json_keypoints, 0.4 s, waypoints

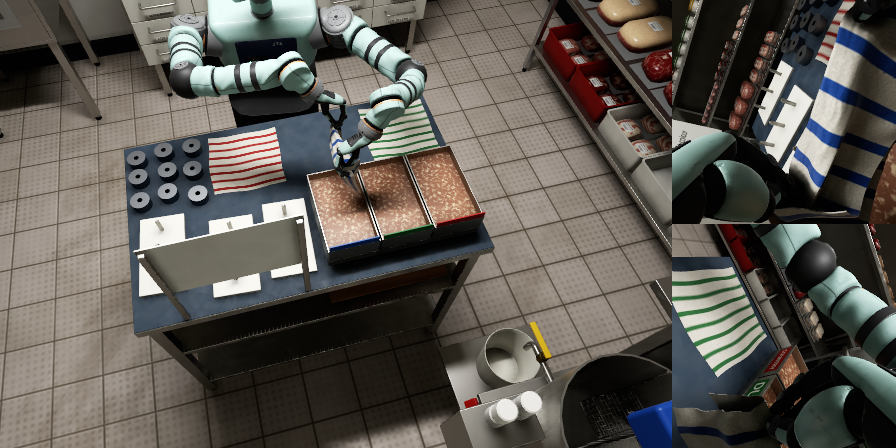R 501 173 1056, 31 5 -95, -14 99 0, 0, tips 15 41 102, 18 52 104, 5 40 105. L 645 198 1034, 33 4 -94, -14 99 0, 0, tips 12 -56 95, 17 -39 100, 1 -54 104. Base. Camera 1399 67 2075, -50 6 -87, 12 99 0
{"right": {"points": [463.8, 167.4, 1170.3, 502.3, 162.9, 1056.3, 499.6, 182.8, 1056.4], "thumb": [15.4, 41.3, 101.6], "index": [17.8, 52.2, 104.1], "middle": [4.5, 40.1, 104.6]}, "left": {"points": [605.4, 193.1, 1147.5, 643.8, 208.1, 1034.4, 646.5, 188.2, 1034.5], "thumb": [11.6, -56.2, 95.0], "index": [17.4, -38.7, 99.6], "middle": [1.4, -54.1, 103.7]}, "base": [0.0, 0.0, 0.000]}

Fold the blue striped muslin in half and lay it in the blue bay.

{"right": {"points": [512.5, 183.2, 1170.6, 552.2, 179.0, 1057.0, 549.5, 198.8, 1057.1], "thumb": [15.0, 50.7, 97.3], "index": [17.3, 44.3, 101.2], "middle": [4.3, 34.7, 101.7]}, "left": {"points": [644.8, 204.9, 1142.5, 694.2, 221.0, 1033.9, 696.8, 201.2, 1034.0], "thumb": [18.4, -72.8, 81.2], "index": [16.2, -26.8, 92.4], "middle": [3.5, -43.0, 98.7]}, "base": [0.1, 0.4, -0.001]}
